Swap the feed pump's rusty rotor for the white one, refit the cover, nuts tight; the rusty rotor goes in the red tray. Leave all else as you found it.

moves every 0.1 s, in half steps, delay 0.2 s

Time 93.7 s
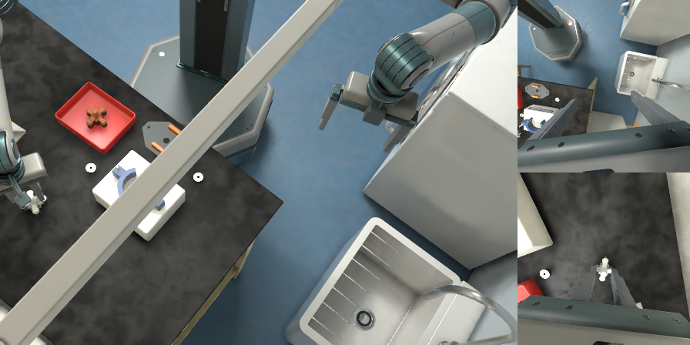C566 R407810357500600500410500457034e393726440 L582737374500600500595500470128e642691433

hold
hold
hold
hold
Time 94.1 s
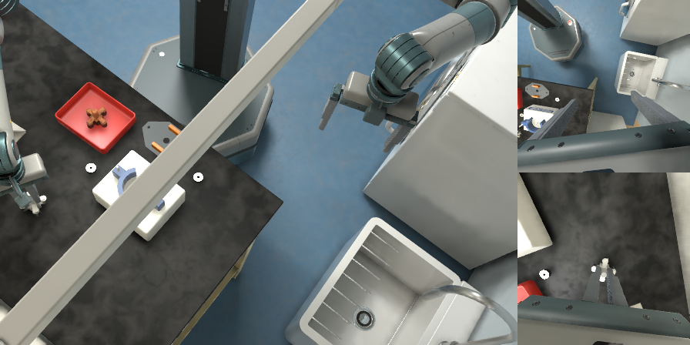C566 R407810357500600500410500457015e394726440 L582737374500600500595500470128e642691433

hold
R498488504
R498474504
R498448504500496500500
R500422504500492500500
R500394504500486500500
R503372504500484500500
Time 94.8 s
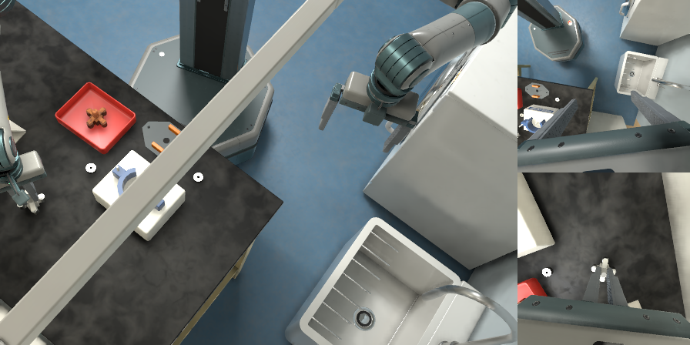C566 R407805356500600500410500456015e393724440 L582737374500600500595500470128e642691433

R511362505500482500500
R530364506500480500500
R564386509500478500500
R597416512500476500500
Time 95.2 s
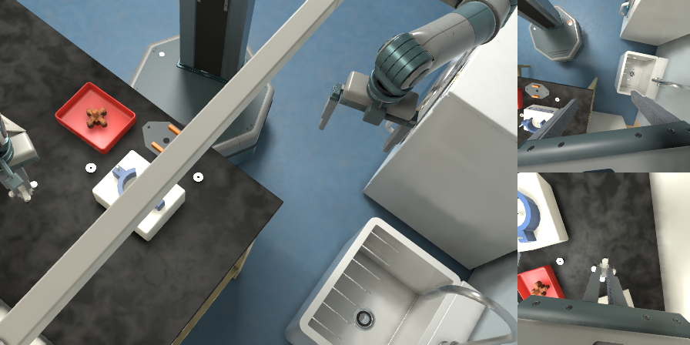C566 R409782357500600499415499447015e388710440 L582737374500600500595500470128e642691433

R623450513500476500500
R637476516503476499500
R641490516501476498500
R643496517501476498500
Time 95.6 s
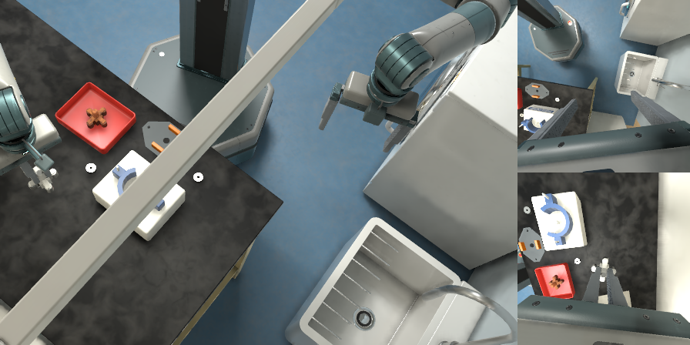C566 R427771358499600499423499436015e394705437 L583737374500600500595500470128e642691433

R641498518500478500500
R641500518500480500500
R637512516500480500500
R626528515501482498500
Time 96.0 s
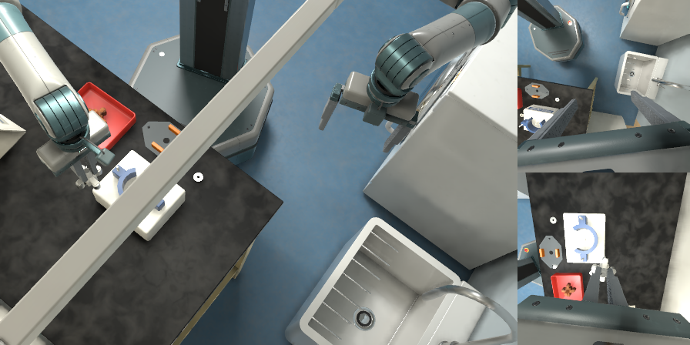C566 R451771360499600500432500426015e405705432 L582737374500600500595500470128e641691433

R594544513501486498500
R556552508498490499500
R524542505498494499500
R506524505
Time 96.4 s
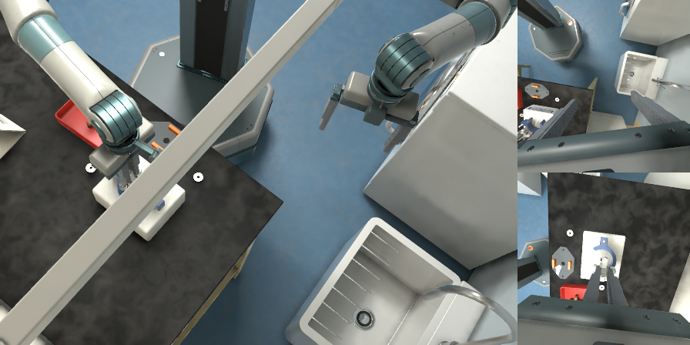C566 R469777362499600500439500421015e416708429 L583737374500600500595500470128e641691433

hold
R500500504
hold
R499498502
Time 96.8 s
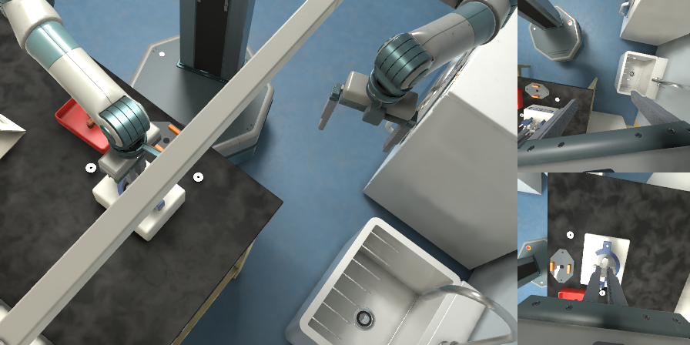C566 R470781362500600500440500420015e416710429 L582737374500600500595500470128e641691433

hold
hold
hold
R498498504
R498500504
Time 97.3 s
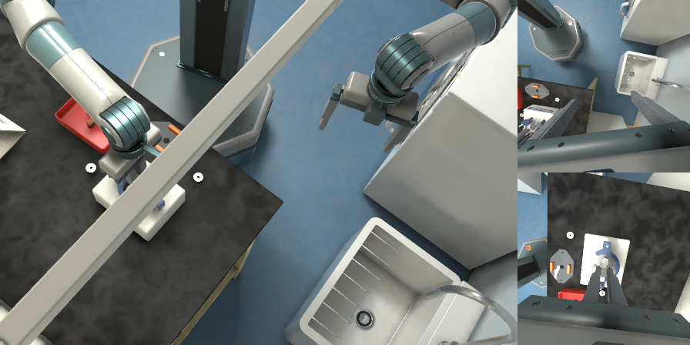C566 R470781362500600500440500420015e416710429 L582737374500600500595500470128e641691433

R498504504
R498508504
R498510504
R498512504
R498512504
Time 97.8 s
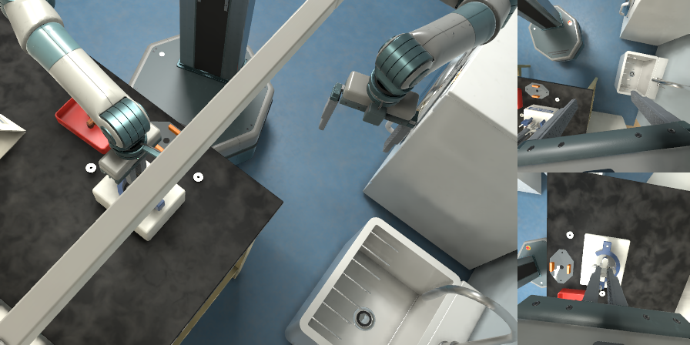C566 R470782362500600500440500420015e416711429 L582737374500600500595500470128e641691433

R498512504
R499510502
R499510502
R499512502
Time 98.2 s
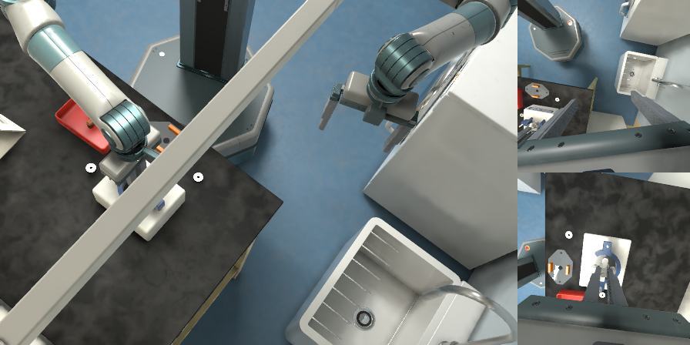C566 R470784362500600500440500420015e416712429 L582737374500600500595500470128e641691433

R498512504
R498512504
R498512504
R498512504
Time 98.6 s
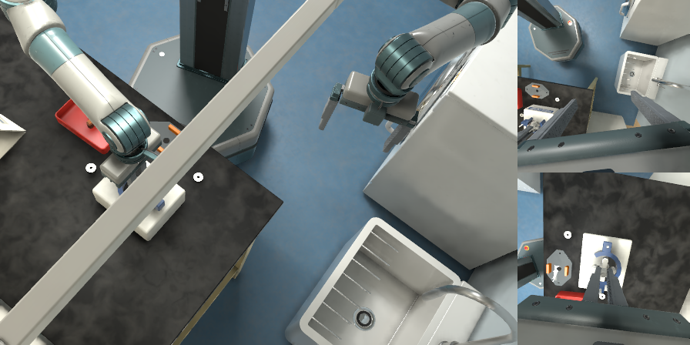C566 R470787362500600500440500420015e417714429 L582737374500600500595500470128e641691433

R498512504
R500512504
R501512503
R499508502
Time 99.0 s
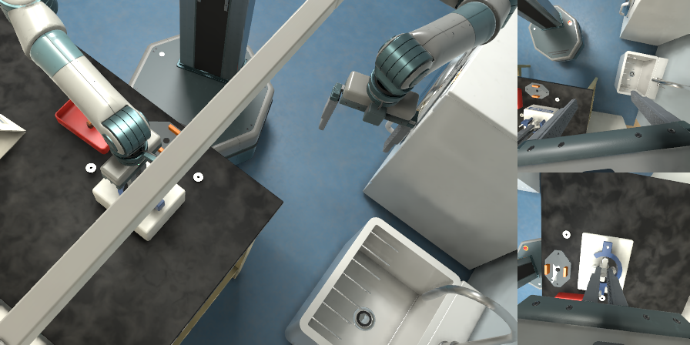C566 R470790362500600500440500420015e417715429 L582737374500600500595500470128e641691433

hold
R498498504
hold
hold
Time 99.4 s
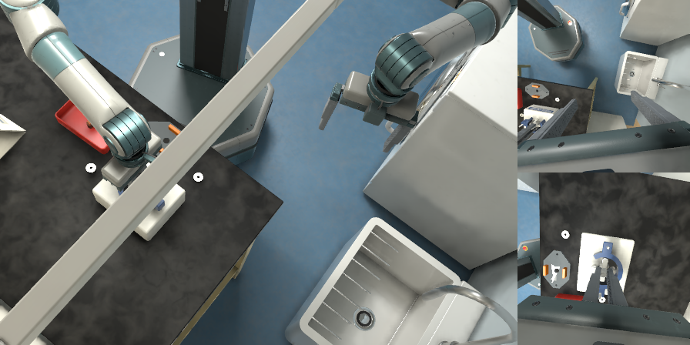C566 R470791362500600500440500420015e417716429 L582737374500600500595500470128e641691433

R498498504500500500519
hold
hold
hold
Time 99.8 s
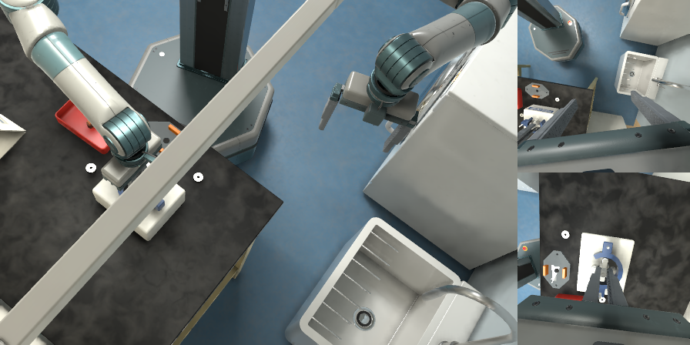C566 R470791362500600500440500420017e417716429 L582737374500600500595500470128e641691433

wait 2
R499480502
R501460507
R506436525
R513428551
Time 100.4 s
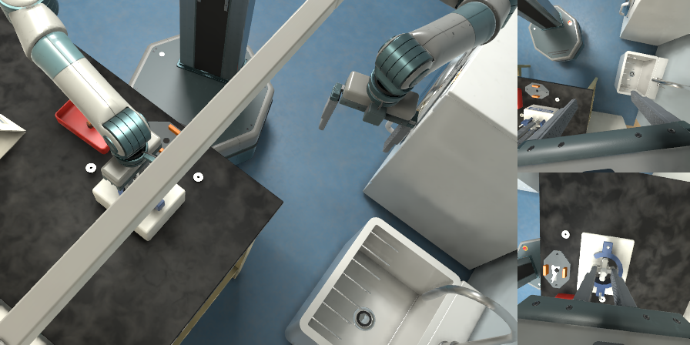C566 R470789362500600500440500420034e417715429 L582737374500600500595500470128e641691433

R522438582
R530458606
R534480621
R536494627503500499540
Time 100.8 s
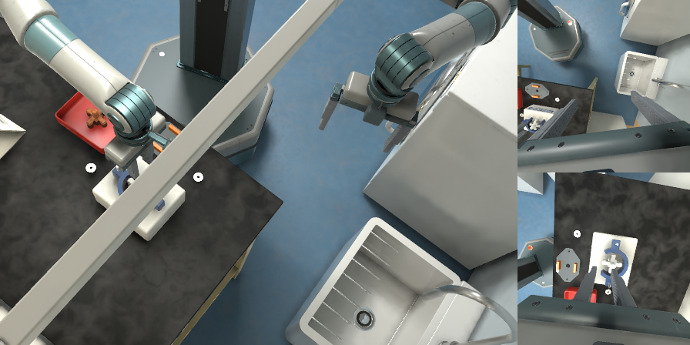C566 R473779373500600499440499420034e410709431 L582737374500600500595500470128e641691433

R536508627503500499540
R535526624503502499540
R530556606503502499527
R524584583
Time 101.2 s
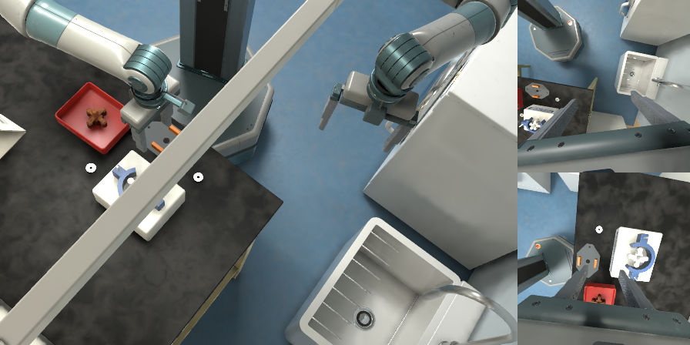C566 R479779393500600499440499420082e404710433 L582737374500600500595500470128e641691433

R515606552
R506612528
R501600512
R499578506
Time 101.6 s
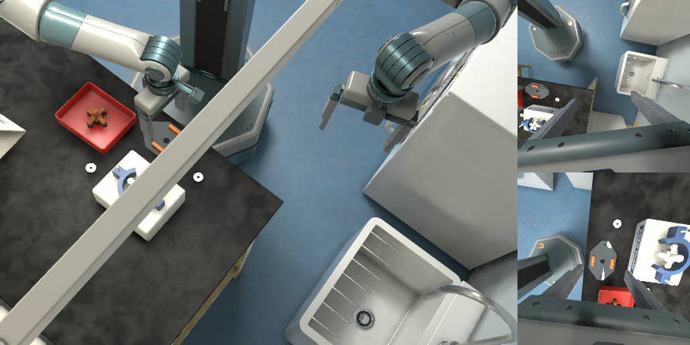C566 R483795403500600500440500420100e403720434 L582737374500600500595500470128e641691433

R500548504
R500526504
hold
hold
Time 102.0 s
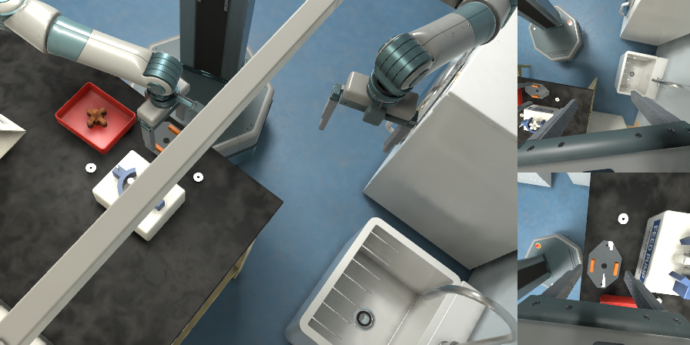C566 R483806404500600500440500420100e404727435 L582737374500600500595500470128e641691433

hold
R497498501
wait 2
R499498502
hold
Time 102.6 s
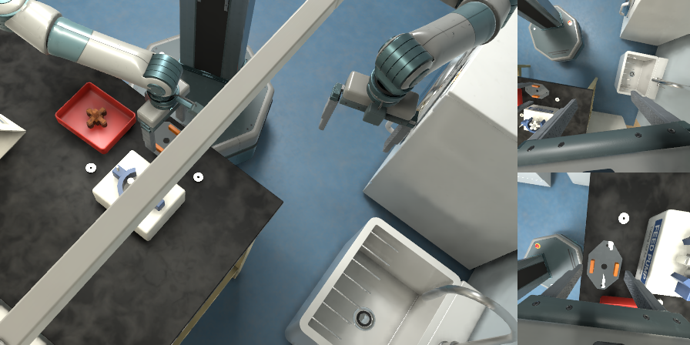C566 R482806404500600500440500420100e404727435 L582737374500600500595500470128e641691433

hold
R499512502500500500492
R499526502499498502500
R499540502
R499542502
R498536504
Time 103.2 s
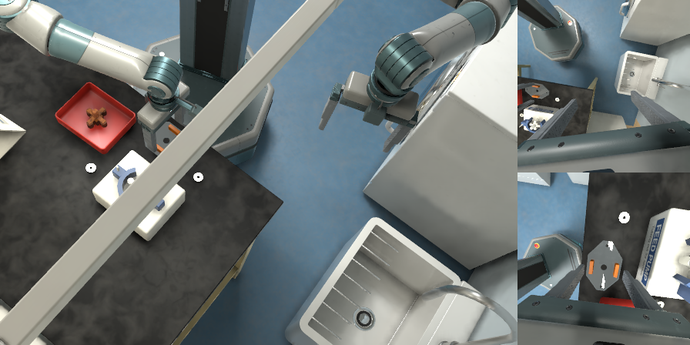C566 R482809404500600500440500420092e404728435 L582737374500600500595500470128e641691433

R498526504498500499500
R498514504
R499506502
hold
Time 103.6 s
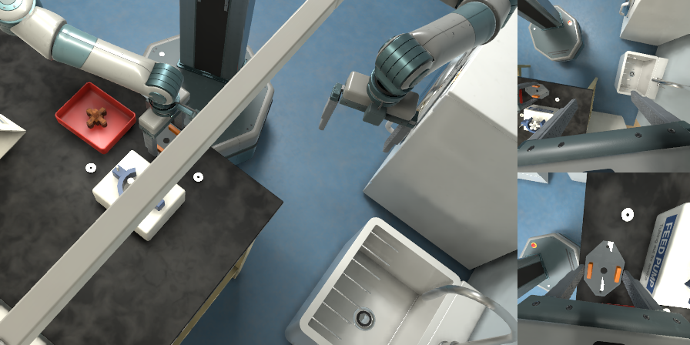C566 R482815404499600500440499420092e405732436 L582737374500600500595500470128e641691433

R499500502500500500472
hold
hold
hold
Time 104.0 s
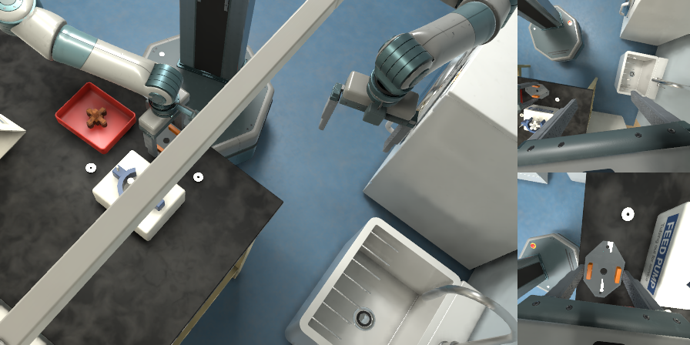C566 R482815404499600500440499420075e405733436 L582737374500600500595500470128e641691433

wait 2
R499490502
R499480502
R499460502e499472493
R499442502
R499416502
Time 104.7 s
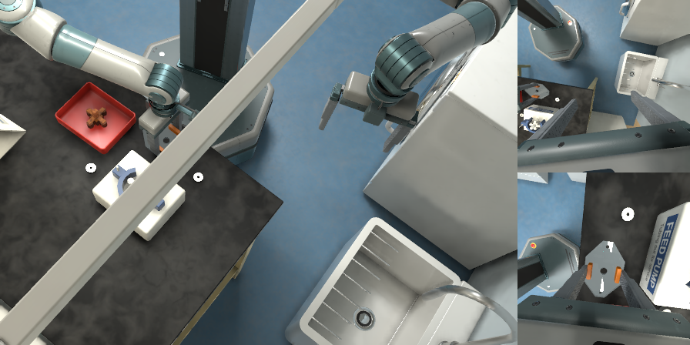C566 R482814404499600500440499420075e405731436 L582737374500600500595500470128e641691433

R498392504
R497376501
R496370494
R490380471
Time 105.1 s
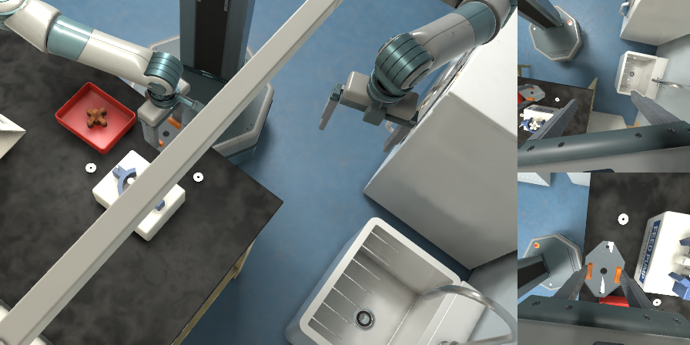C566 R483803404500600499440499420075e404724435 L582737374500600500595500470128e641691433

R481396444
R471424414
R465452394
R461478383
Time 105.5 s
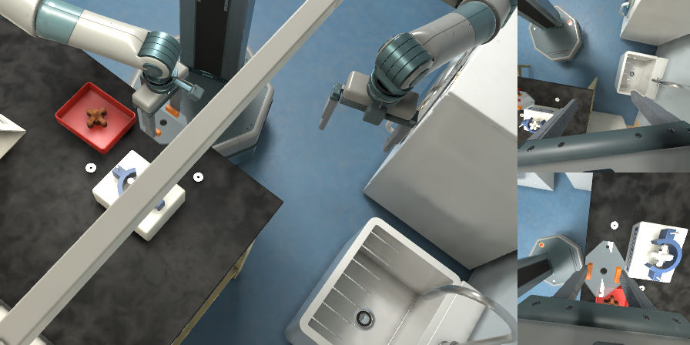C566 R481783399499600500440499420075e403712433 L582737374500600499595500470128e641691433

R460490378
R461500379
R462506386
R471518410
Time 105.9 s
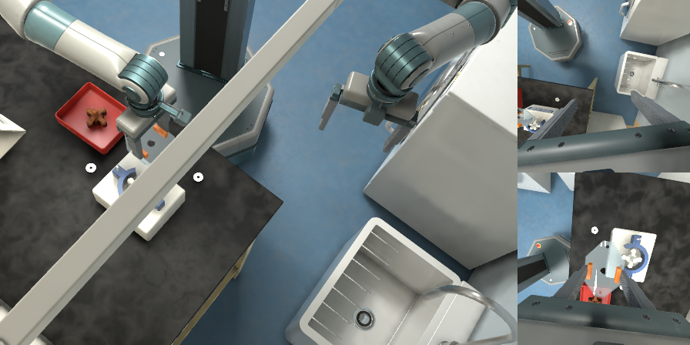C566 R475777381500600501440501420075e407708432 L582737374500600500595500470128e641691433

R479526438
R488524470
R493516488
R496508498
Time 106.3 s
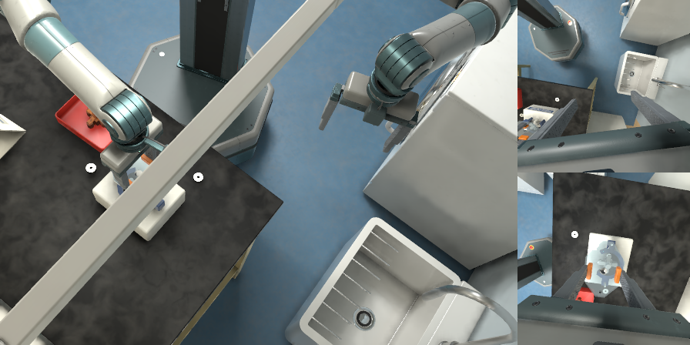C566 R470780363500600501440500420075e416710429 L583737374500600500595500470128e641691433

hold
hold
hold
hold
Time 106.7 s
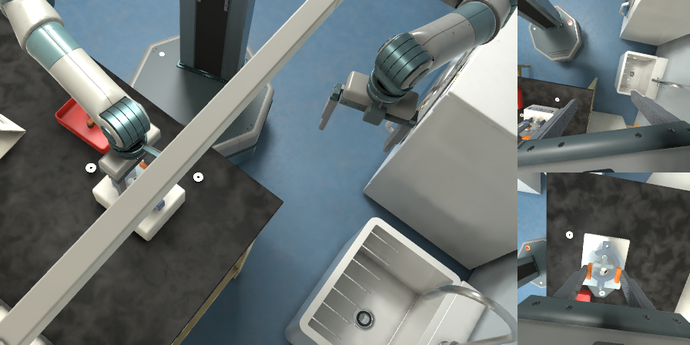C566 R470782362499600500440499420075e416710429 L582737374500600499595500470128e641691433

hold
R498502504
R498506504
R498510504
R498510504
R498512504
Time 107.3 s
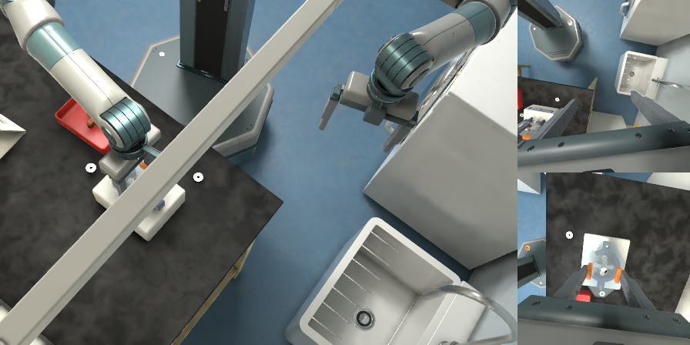C566 R470782362499600500440499420075e416711429 L582737374500600500595500470128e641691433

R498512504
R498512504
R501512503
R501512503
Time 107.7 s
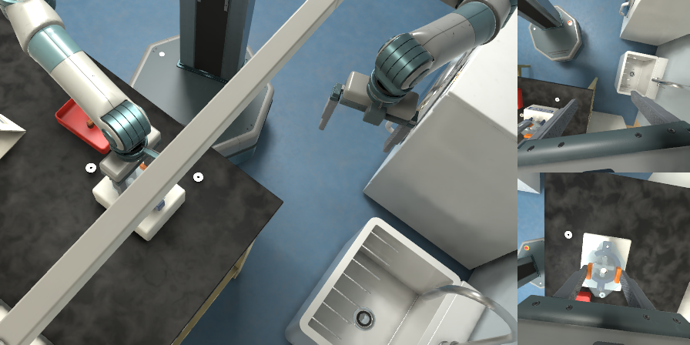C566 R470785362499600500440499420075e416712429 L582737374500600500595500470128e641691433

R499512502
R498512504
R498512504
R498512504
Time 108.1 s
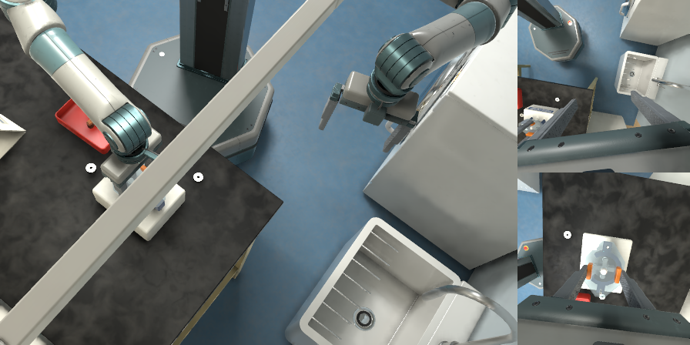C566 R470787362499600500440499420075e417714429 L582737374500600500595500470128e641691433

hold
R499500502
hold
R498498504
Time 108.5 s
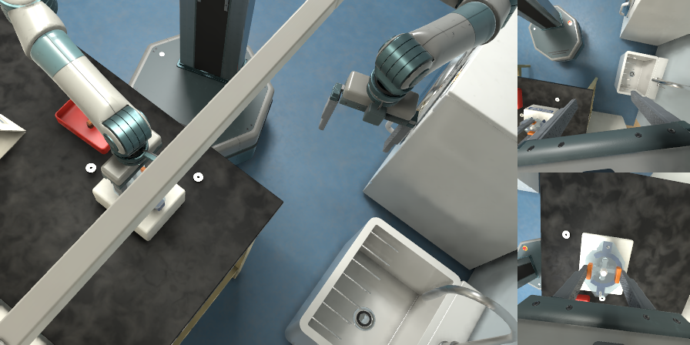C566 R470789362499600500440499420075e417715429 L582737374500600500595500470128e641691433

hold
R498498504
hold
hold
R498498504501500498517
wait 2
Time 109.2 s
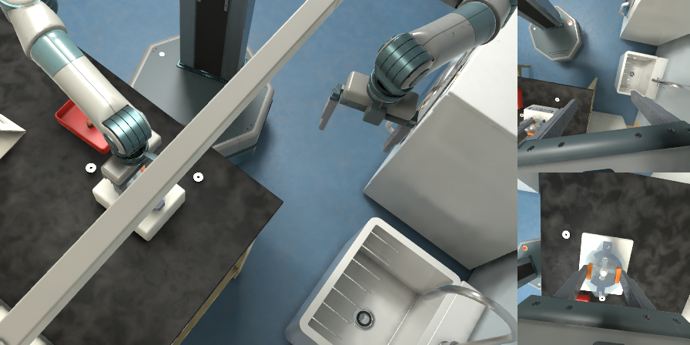C566 R470789362500600500440500420075e417715429 L582737374500600500595500470128e641691433

hold
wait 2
R499478502
R495456506500498500500
R471438519500486500500
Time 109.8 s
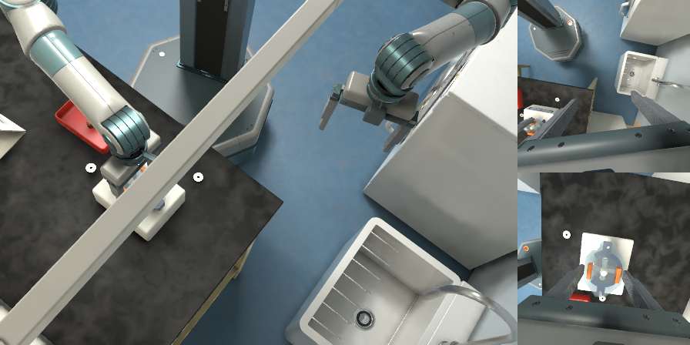C566 R470789362500600500440500420092e417715429 L582737374500600500595500470128e641691433

R441436538500474500500
R408452555500460500500
R390472566500450500500
R381498571500442500500
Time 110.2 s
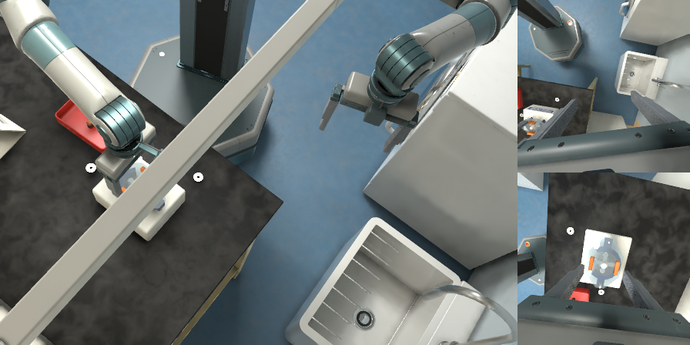C566 R466781364500600500445500416092e411710430 L583737374500600500595500470128e641691433

R385520571500438500460
R403556562502436501460
R425588548502436501469
R454614531503438499500
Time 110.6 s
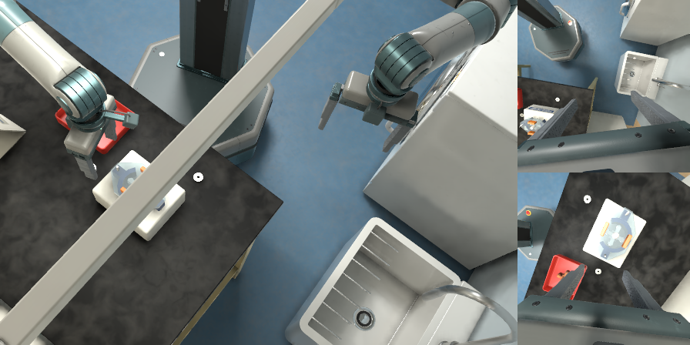C566 R448779375500600499474499404077e390709439 L582737374500600500595500470128e641691433

R477622515502442501500
R491610509500452500500
R497586505500462500500
R498552504500476500500
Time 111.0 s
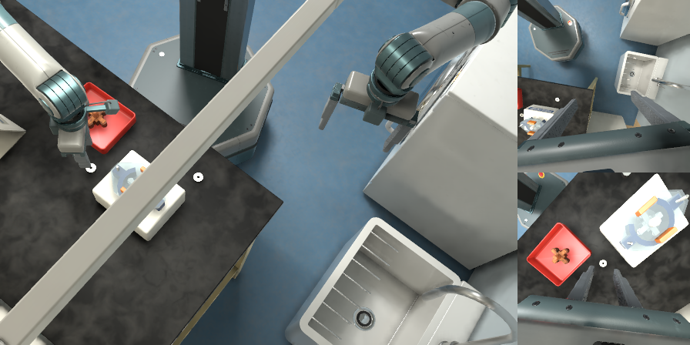C566 R438799381500600500513500401046e383721445 L582737374500600500595500470128e642691433

R499526502
R499510502
hold
hold
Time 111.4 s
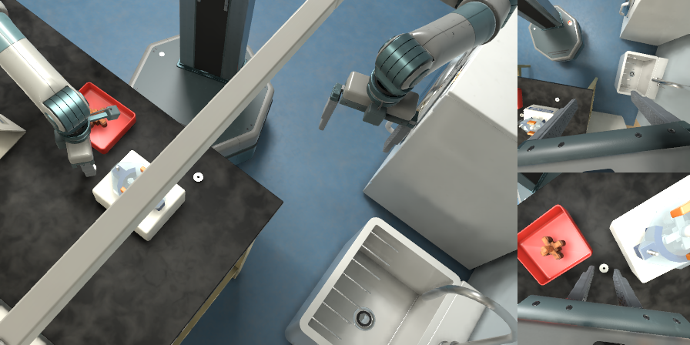C566 R438808381500600500527500404046e384724445 L582737374500600500595500470128e641691433

hold
hold
R501510503498500499492
R501524503
R500536504
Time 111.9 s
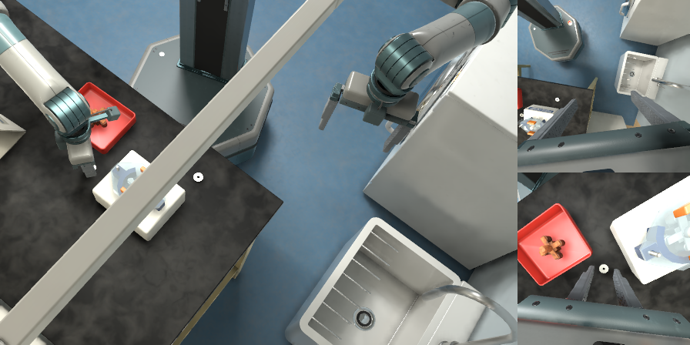C566 R438808381500600500527500404046e384725445 L582737374500600500595500470128e641691433

R499538502
R499532502
R498526504
hold
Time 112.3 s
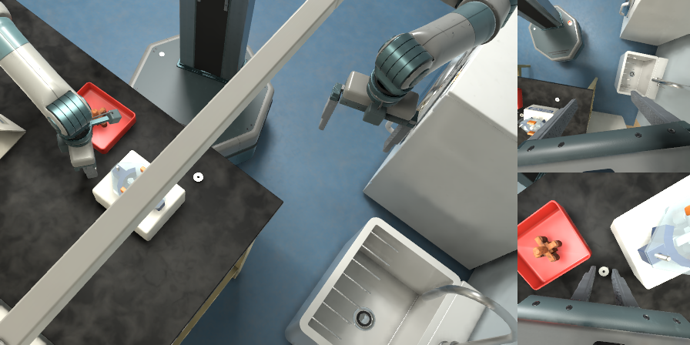C566 R438814381500600500527500404038e385728446 L582737374500600500595500470128e641691433

hold
hold
R499498502500500500476
hold
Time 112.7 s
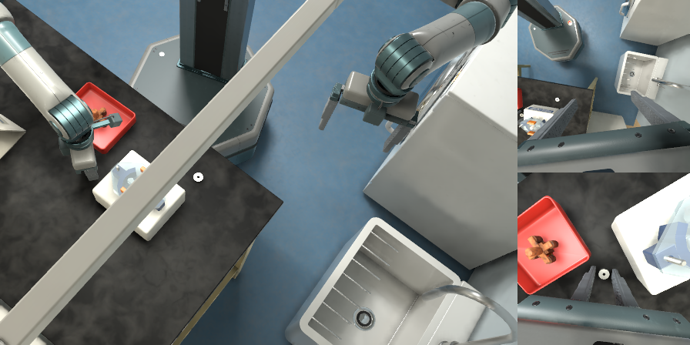C566 R438817381500600500527500404038e385729446 L582737374500600500595500470128e641691433

hold
hold
hold
hold
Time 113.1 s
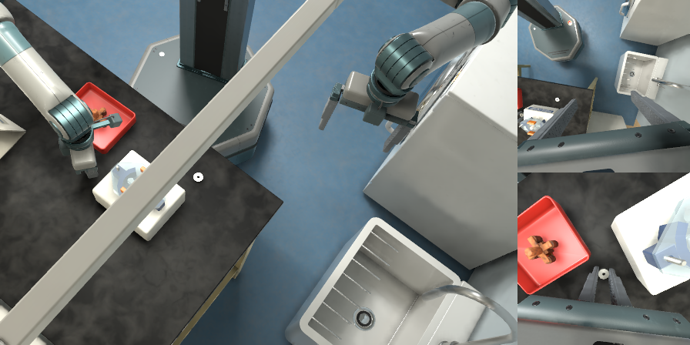C566 R438817381500600500527500404024e385729446 L582737374500600500595500470128e641691433

R499490502
R499480502
R499458502500496500500
R498438504500488500500
R498410504500474500500
R498388504500458500500
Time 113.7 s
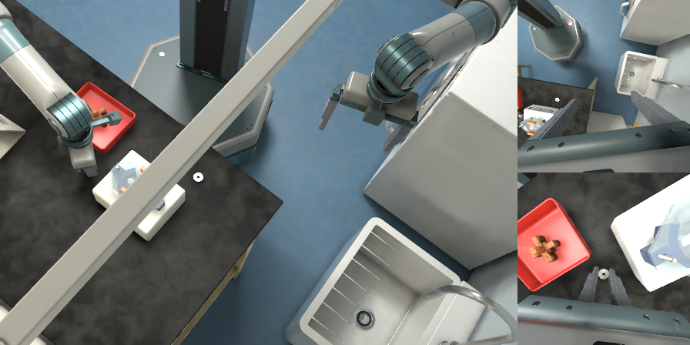C566 R438813381500600500528500404024e385728446 L582737374500600500595500470128e641691433

R502370501500444500500
R508366497500436500500
R530378488502430501500
R557396474502430501500
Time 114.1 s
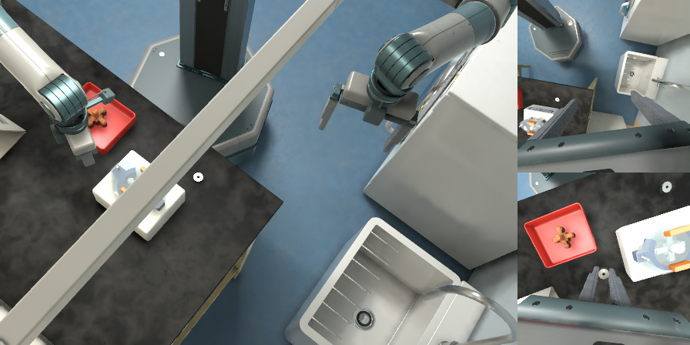C566 R438792381500600499555499416024e382715445 L582737374500600500595500470128e641691433

R584432461502432501500
R598468454500438500500
R584504461500450500500
R558524473498462499500
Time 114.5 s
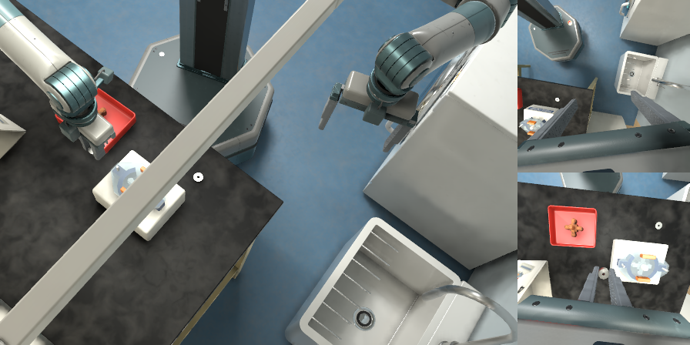C566 R448779376500600500580500440024e388708440 L582737374500600499595500470128e641691433

R529526487
R511516496498490499500
R502506501
hold
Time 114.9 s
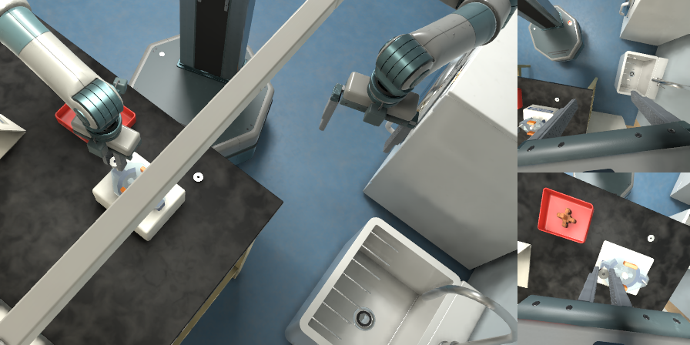C566 R458782371500600500591500458024e400710434 L582737374500600500595500470128e641691433

hold
hold
hold
R498498504
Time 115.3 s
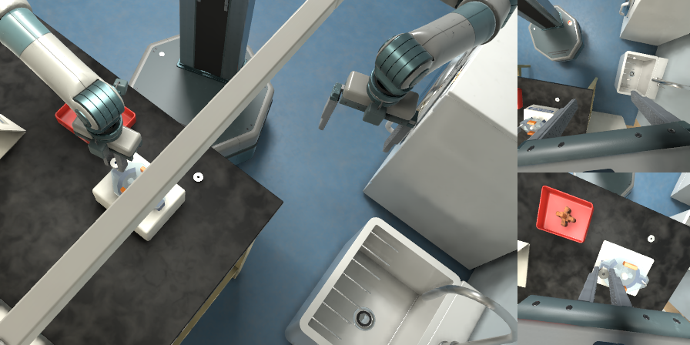C566 R458783371500600500591500459024e400710434 L582737374500600500595500470128e641691433

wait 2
R498500504
R498502504
R500506504
R500510504
R498512504
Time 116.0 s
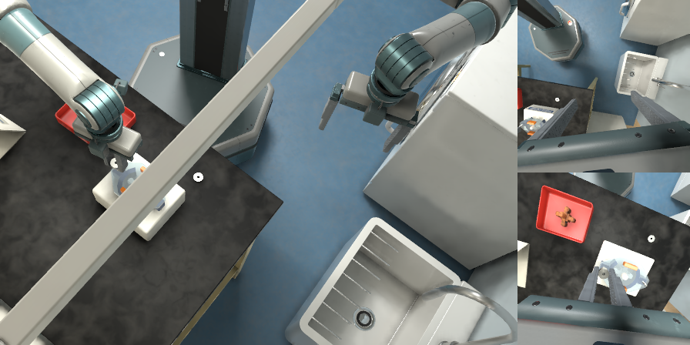C566 R458783371500600500591500459024e400710434 L582737374500600500595500470128e641691433

R498512504
R498512504
R498514504
R498514504
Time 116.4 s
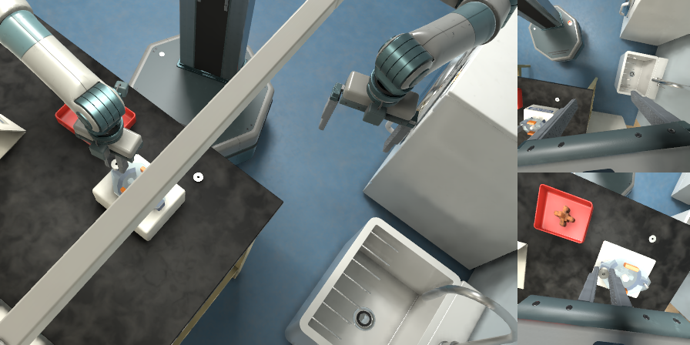C566 R458786371500600500591500459024e400711434 L582737374500600500595500470128e641691433

R499512502
R499508502
hold
hold
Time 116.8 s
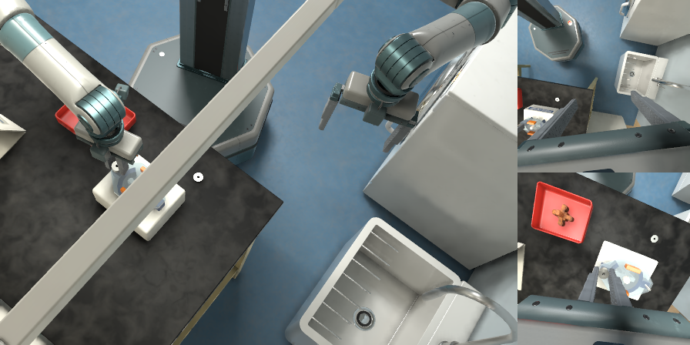C566 R458788371500600500591500459024e400713434 L582737374500600500595500470128e641691433

hold
R498502504500544500500
R498502504500588500500
R498502504500624500500
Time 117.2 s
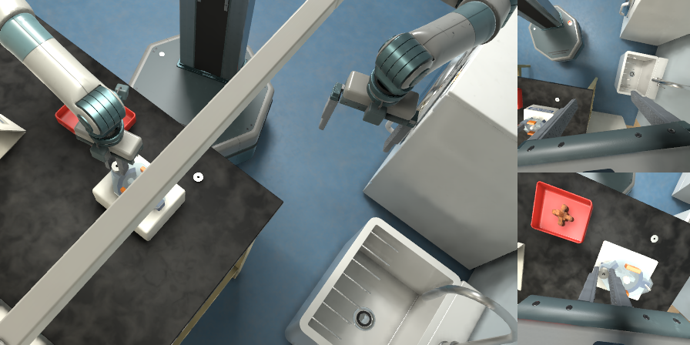C566 R458788371500600500589500455024e401713434 L582737374500600499595500470128e641691433

R498502504500636500500
R498502504500640500500
R498502504500640500500
R498502504500640500500
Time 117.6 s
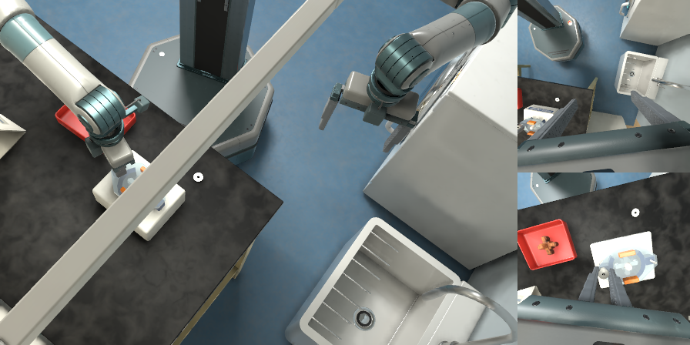C566 R458788371500600500545500411024e400714435 L582737374500600500595500470128e641691433

R498500504500638500500
R497500505500640500500e506502496
R497500505500640500500
R497500505500640500500
